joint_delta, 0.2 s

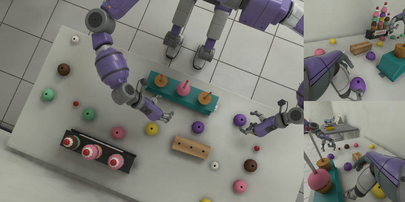R joints 99 34 -74 82 110 -58 -5, 524 2 890, -45 36 -81, 62 78 0, 66, tips 15 6 125, 24 87 125, 7 87 125, -10 40 65. L joints 45 83 -39 91 136 -43 -31, 444 355 815, -15 -55 -82, -96 26 0, 44, tips 15 -6 120, 15 -88 121, 7 -44 74, -10 -40 66. Torso joints 373. Base. Camera 695 16 2256, -12 -5 -99, -37 93 0

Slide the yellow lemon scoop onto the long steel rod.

R476481505418469551504501t500500500i500500500m500500500r500500500 L500500500500500499500499t499500500m500500500r500500500 B500500500
